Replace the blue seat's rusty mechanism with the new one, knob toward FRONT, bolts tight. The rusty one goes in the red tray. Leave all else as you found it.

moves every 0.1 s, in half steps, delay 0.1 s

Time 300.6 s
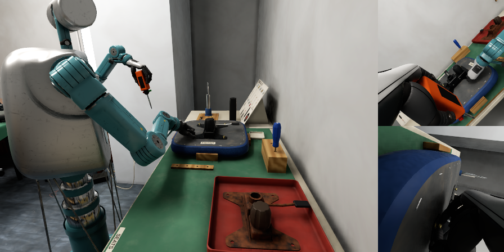C519 R505602512582557499502500600006t517531606i519559607m507544567e463574417 L436535555520598494406521526036t515478624i521428626m504427625e351539580

Rt500497500i500502500
hold
Ri500499500
Ri499501500m499499508
Rt501502499i500499499m499499506
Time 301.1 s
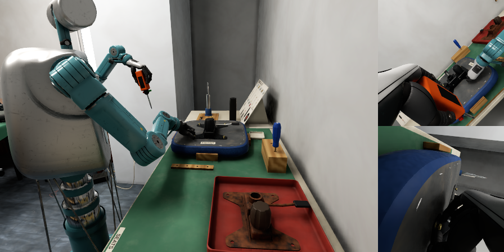C519 R505602512582557499502500600011t517527606i518562607m507544569e463574417 L436535555520598494406521526036t515478624i521428626m504427625e351539580

Rm500500502
Rt500503499m500500497
R500494500t500502500i500499500m500500497 L503498497
R500484500t500501501i500502501m500500502 L508498492500504500500
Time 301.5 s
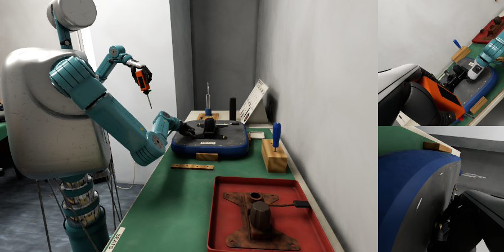C519 R505601512582557499502500600007t517530605i518561607m506543570e463574417 L436535555520598494406521526036t515478624i521428626m504427625e351539580

R501470498m500499503e516488498 L513498490499506497500
R502460496501498503500 L516500488499506497500
R499448488506496507500m500501502 L520500485499506497500
R495442476513492515500m500501502 L523500482499508497500
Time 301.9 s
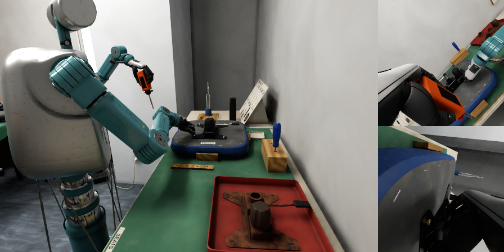C519 R505593511581559501500498600008t518530606i518563608m506543573e466571415 L439536552521597493407522530036t515478624i521428626m504427625e356541580

R493440466519490521500 L528498477497510497500
R492444459524488526500 L534498473497512497500
R491448457525486528500 L540500469498514495500
R492452455525486528500 L546502466496516494500
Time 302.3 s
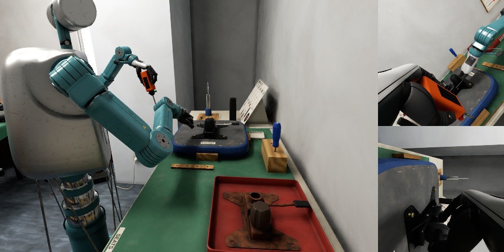C519 R503582504568571518493482598008t518530606i518564608m506543574e471568402 L447536547523597489411525538036t515478624i521428626m504427625e364543579

R493452457525486528500 L553502460495518491500
R495454461525486528500 L556500457495520491500
R499454462525486528500 L556500457497520492500
R506456467525486528500 L556502457496520494500
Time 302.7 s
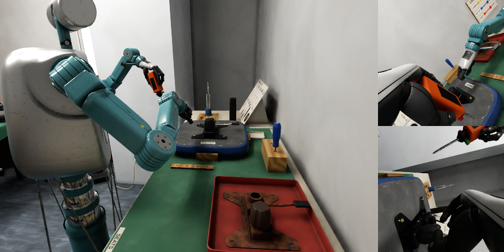C519 R501571496548578539489461591008t518530606i518564608m506543574e474562387 L460536537526595482420532550036t515478624i521428626m504427625e377546576

R509458474525486528500 L556502457496520494500
R514460478525486528500 L556500457495520491500t504470490m501507498
R516460479525486528500 L556500457495520491500
R516460479525486528500 L553500458497518492500
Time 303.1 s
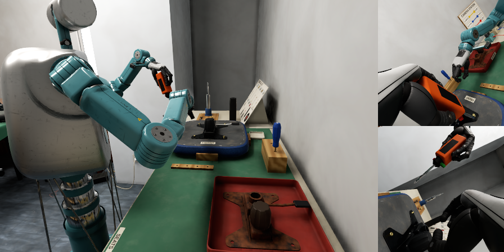C519 R502563492530578555489445583008t518530606i518564608m506543574e478552376 L470537529527593475428537559036t515478624i521428626m504427625e390548571

R519462478525486528500 L550502461496516494500
R520462478525486528500 L543502467496516494500
R517462481525486528500 L536500472498514495500
R514460482525486528500 L532498477498510495500
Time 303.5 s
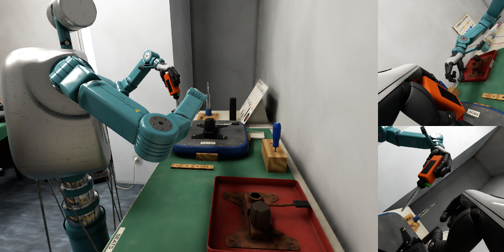C519 R506555488508571570494430571008t518530606i518564608m506543574e478548372 L480538521528591470437541566036t515478624i521428626m504427625e399548565

R511470485521488522500 L522498484497506497500
R503484493
R498496499503498503500
hold
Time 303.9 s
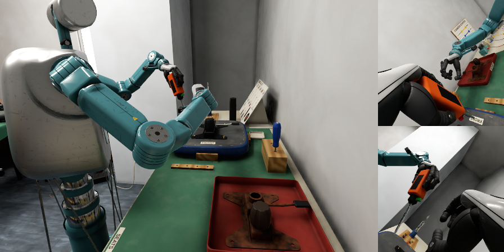C519 R507551486498564576498424564008t518530606i518564608m506543574e476552374 L483538519528591468440542568036t515478624i521428626m504427625e402548563

R500500500
B501502497
B505508487
B510516473
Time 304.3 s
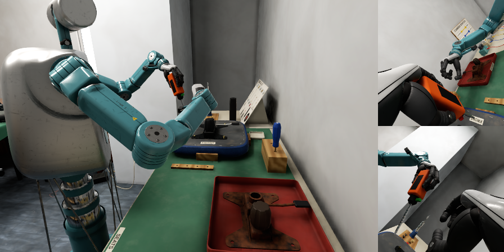C519 R507551485499564577499423564008t518530606i518564608m506543574e475552374 L484538519528591468441542569036t515478624i521428626m504427625e404548565

L501500503 B516524459
L501500503500502500500 B521531448
B525536439
B527540432
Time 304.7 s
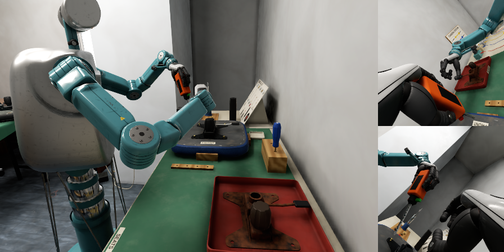C519 R513551481510564576509424564008t518530606i518564608m506543574e464552375 L495538517522591464452542577036t515478624i521428626m504427625e422548574

B529542428
B529543427
B528541429
B526538434
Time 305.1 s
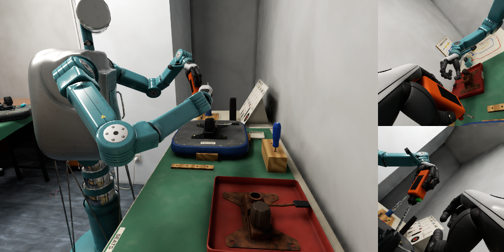C519 R520551471528565571524424560008t518530606i518564608m506543574e449552380 L511538511513591459473542586036t515478624i521428626m504427625e452548583

B524534441
Lt505470491m500507499 B519528451
B514521463
B509514477
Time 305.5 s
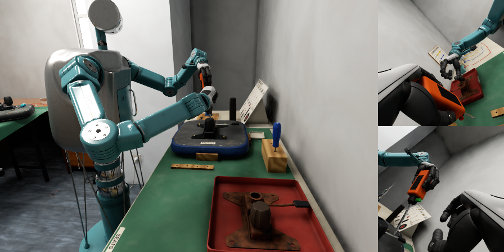C519 R523551465537565567532424556008t518530606i518564608m506543574e439552385 L520538506507591458484542589036t516479624i521428626m504427625e473548585

hold
hold
hold
hold
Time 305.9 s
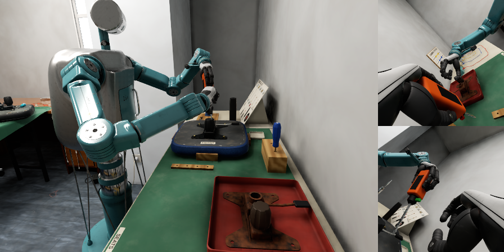C519 R523551464538564566532424556008t518530606i518564608m506543574e438552385 L520538505507591458485542589036t517479624i521428626m504427625e475548585

hold
hold
Lt502469490m500506498
hold
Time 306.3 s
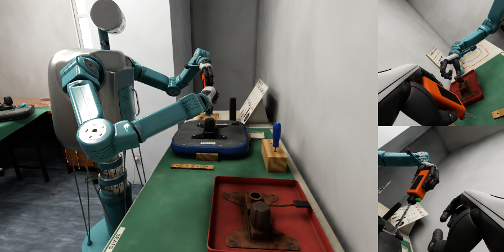C519 R523551465538564566532424556008t518530606i518564608m506543574e438552385 L520538505507591458485542589036t517479624i521428626m504427625e475548585

hold
Rt504502501i499503502m500500501
Rt524514502i498522509m499501515
Rt542531495i501551507m497530546
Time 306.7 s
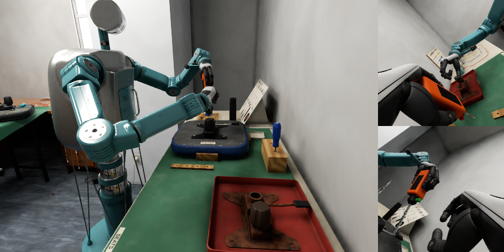C519 R524551465538564566532424556008t533537609i516578615m506543585e438552385 L520538505507591458485542589036t516479624i521428626m504427625e475548585

Rt542547482i504563494m497583543
Rt521553470i508549485m499600512
Rt497545471i509529482m501573484
Ri506512490
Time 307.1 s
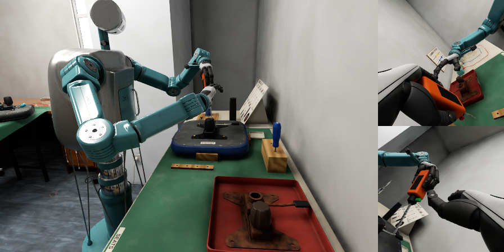C519 R524551465538564566533424556032t567591582i524637603m504640614e438552385 L520538505507591458485542589036t516479624i521428626m504427625e475548585

Rt495509494i503503497m501507495
Rt498497505i502493507m500475515
Rt492489513i502483514m500420512
Rt483483516i502479516m501398472
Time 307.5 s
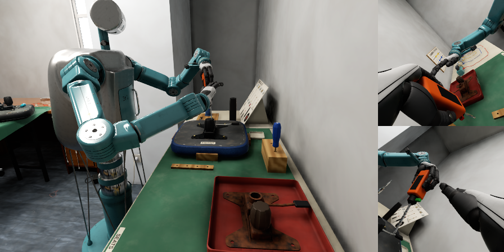C519 R524551465538564566533424556011t557597582i528633607m504612626e438552385 L520538505507591458485542589036t516479624i521428626m504427625e475548585

Rt475482512i501478514m501427443
Rt483489505
Rt490494502i500491504
Rt497497501m500500493
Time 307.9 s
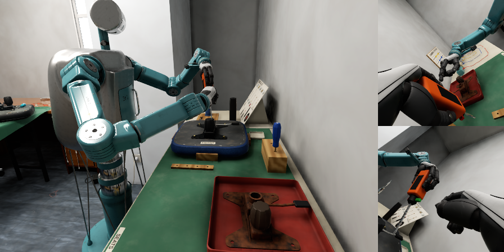C519 R524551465538564566532424556000t533580594i529611621m505539569e438552385 L520538505507591458485542589036t516479624i521428626m504427625e475548585

Rt500497501m500501494
Rt500498500e500508504
Rt500499500e498522514
Re498532525
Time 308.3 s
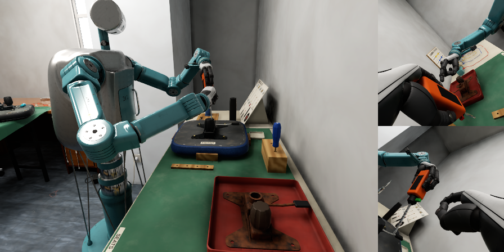C519 R524551465538564566532424556000t533578594i529610621m505540564e438554387 L520538505507591458485542589036t516479624i521428626m504427625e475548585

Re498536530
Re498530523
hold
hold
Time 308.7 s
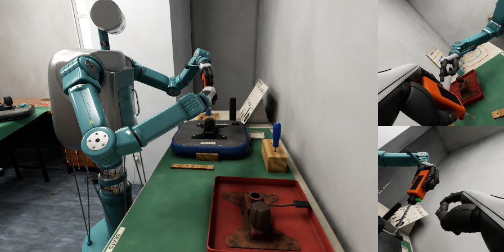C519 R524551465538564566533424556000t533578594i529610621m505540564e438560391 L521538505507591458485542589036t516479624i521428626m504427625e475548585

hold
hold
hold
R495510522
R490520543500502500500
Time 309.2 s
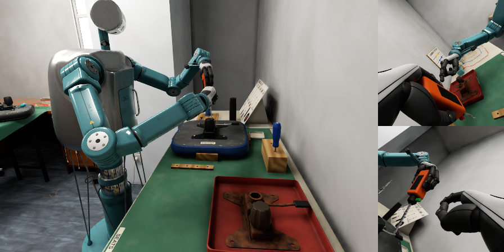C519 R523551466538564566532424556000t533578594i529610621m505540564e438560391 L520538505507591458485542589036t516479624i521428626m504427625e475548585

R490524552500504500500
R489522550 Lt502470490
R490520542
R494516533
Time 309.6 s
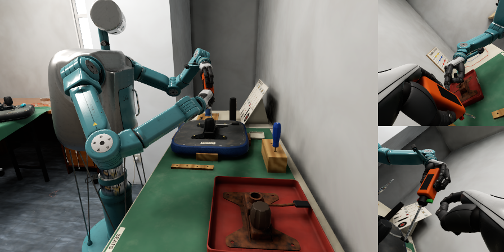C519 R521556476539564566533424555000t533578594i529610621m505540564e438563394 L520538505507591458485542589036t515479624i521428626m504427625e475548585

R496512524
R496510520
R497508516
R498506514
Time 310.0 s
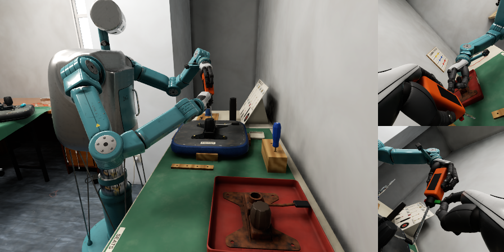C519 R520558481539564566533423555000t533578594i528609621m505540564e438565396 L520538505507591458485542589036t515479624i521428626m504427625e475548586

R498508514
R497506512
R499504506
R498502504
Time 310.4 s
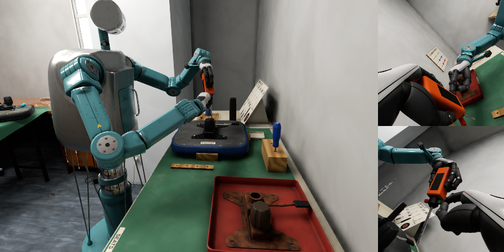C519 R520559483540564566534423555000t533578594i528609621m505540564e439565397 L520538505507591459485542589036t515479624i521429626m504427625e475548586

R501496492
R503490479
R506484467
R505482463
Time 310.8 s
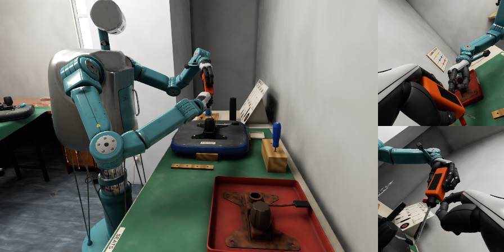C519 R521558479539564566533423555000t533578594i529610621m505540564e438564396 L520538505507591458485542589036t515479624i521428626m504427625e475548585

R502488475
R500496491
hold
hold
Re498506505
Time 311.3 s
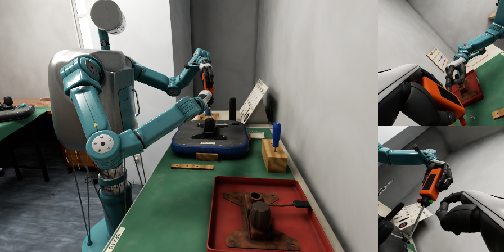C519 R521556476539564566533424555000t533578594i529610621m505540564e438563394 L520538505507591458485542589036t515479624i521428626m504427625e475548585

Re495520522
R500500500e493534536
Re493538545
Re495530537
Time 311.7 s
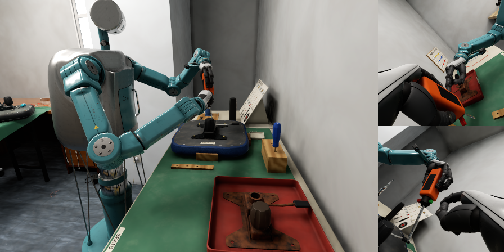C519 R521556476539564566533423555000t533578594i529610621m505540564e436569401 L520538505507591458485542589036t515479624i521428626m504427625e475548585

hold
R500500500
hold
hold
R493508490498504499500 L516502498512490503500
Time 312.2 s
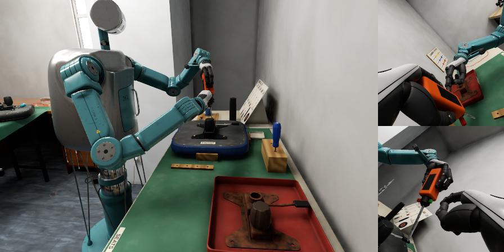C519 R521556476539564566533424555000t533578594i529610621m505540564e436571403 L520538505507591458485542589036t515479624i521428626m504427625e475548585

R485516480497508501500 L534504497521482507500
R476524470497510503500 L542506494527478508500
R473530466496510505500 L542508494527476508500
R469536460493512506500 L542508494527476508500t504469491m500507498
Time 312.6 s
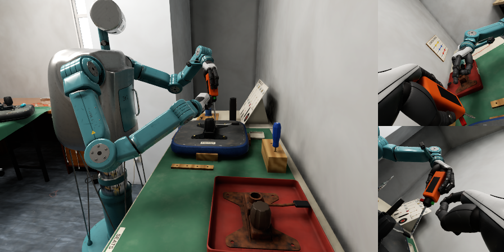C519 R518560471542566562537425555000t533578594i529610621m505540564e428571399 L527540505507596473472527592036t515479624i521428626m504427625e480540582

R465540456493514506500 L542510494527476508500
R463540455493514506500 L543518493527478508500
R465538456494514504500 L539530495525478507500
R471534461494512504500 L529546498519482506500
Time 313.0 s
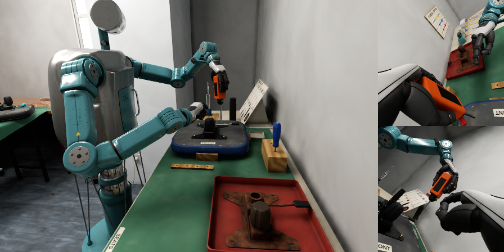C519 R511568462545571554546429554000t533578594i529610621m505540564e415570393 L536543504503600494456507589036t515479624i521428626m504427625e484532574

R475528467494510504500 L518560499512490503500
R479522473496508505500 L509558500504496500500
R483518479497508503500 L503546499
R490512489 L500524500
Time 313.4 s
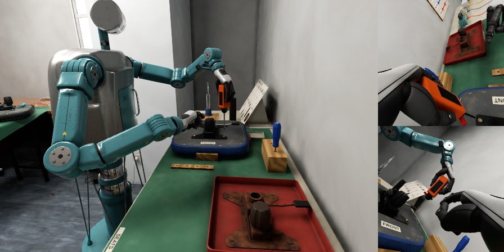C519 R506574454547574548552433553000t533578594i529610621m505540564e407568390 L540556505501600501449499586036t515479624i521428626m504427625e483536573

L498508499
hold
hold
L500500500
L499508502502500501500
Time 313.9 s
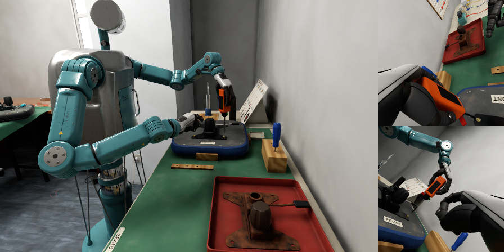C519 R505575454548574547552433553000t533578594i529610621m505540564e406568390 L540558505501600501450500586036t515479624i521428626m504427625e483537573

L499514502
L497512501
hold
L500502500
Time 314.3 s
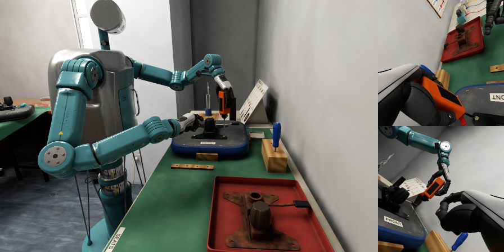C519 R505575454548574547552433553000t533578594i529610621m505540564e406568390 L539560505501600502450499586036t515479624i521428626m504427625e483538573

L500506500
L500508500
L500506500
L500504500
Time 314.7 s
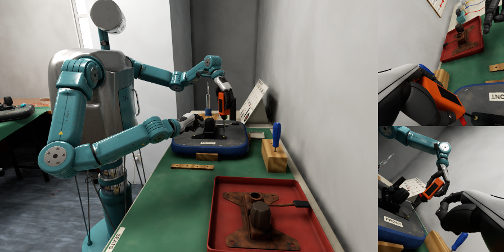C519 R505575454548574547552433553000t533578594i529610621m505540564e406568390 L539562505501600502450499586036t515479624i521428626m504427625e482539573

L500506500
L500508500
L500510500
L500512500
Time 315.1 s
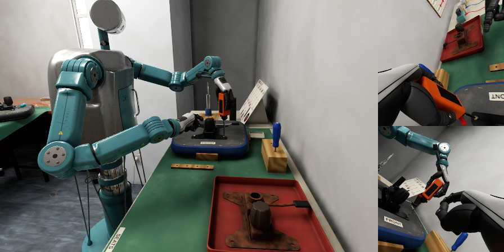C519 R505575454548574547552433553000t533578594i529610621m505540564e406568390 L539562505501600502450499586036t515479624i521428626m504427625e482539573

hold
L499514502
hold
hold
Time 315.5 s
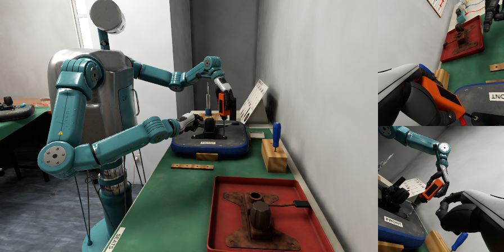C519 R505575454548574547552433553000t533578594i529610621m505540564e406568390 L539562505501600502450499586036t515479624i521428626m504427625e482540573

hold
hold
L499514502
hold
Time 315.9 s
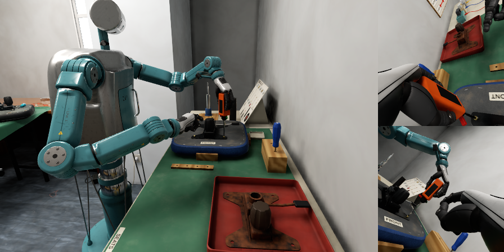C519 R505575454548574547552433553000t533578594i529610621m505540564e406568390 L539562505501600502450499586036t515479624i521428626m504427625e482540573

L501514503
hold
hold
L500514500
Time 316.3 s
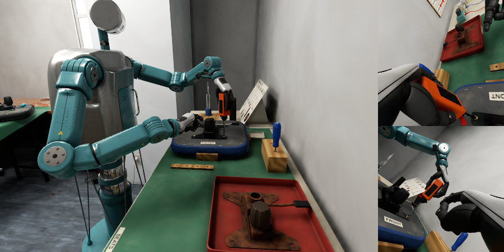C519 R505575454548574547552433553000t533578594i529610621m505540564e406568390 L540563505501600502450499586036t515479624i521428626m504427625e482540573

hold
hold
hold
hold
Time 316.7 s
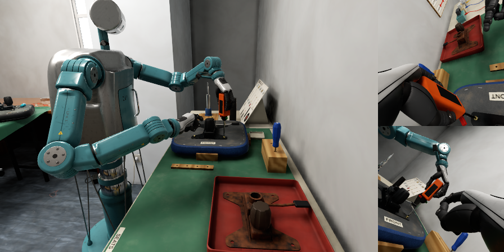C519 R505575454548574547552433553000t533578594i529610621m505540564e406568390 L540563505501600502449499586036t515479624i521428626m504427625e482540573

L499514502
hold
hold
hold
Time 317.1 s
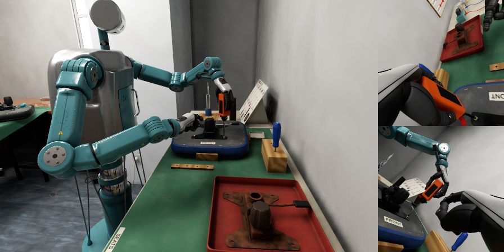C519 R505575454548574547552433553000t533578594i529610621m505540564e406568390 L539563505501600502450499586036t515479624i521428626m504427625e482540573

L499514502
hold
hold
L501514503
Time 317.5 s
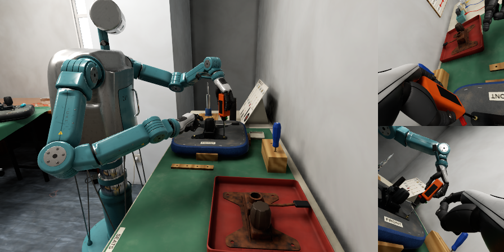C519 R505575454548574547552433553000t533578594i529610621m505540564e406568390 L539563505501600502450499586036t515479624i521428626m504427625e482540573

hold
hold
L499514502
hold
